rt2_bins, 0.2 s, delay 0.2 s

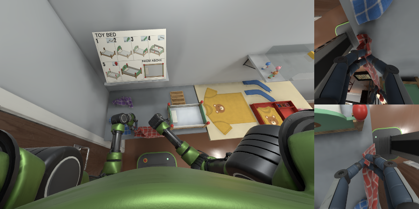R 368 -45 113, -15 -14 -98, -99 2 15, 0, tips 0 -7 147, 12 5 148, -12 6 147. L 374 153 114, -22 -17 -96, 92 -37 -15, 0, tips 0 7 147, 12 -9 148, -12 -5 148. Base. Camera 97 -3 1004, 47 -3 -88, -6 -100 0

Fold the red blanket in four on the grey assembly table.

0 113 128 138 131 122 129 255 128 128 128 128 128 128 128 128 128 110 128 137 126 124 125 255 128 128 128 128 128 128 128 128 128 128 128 128
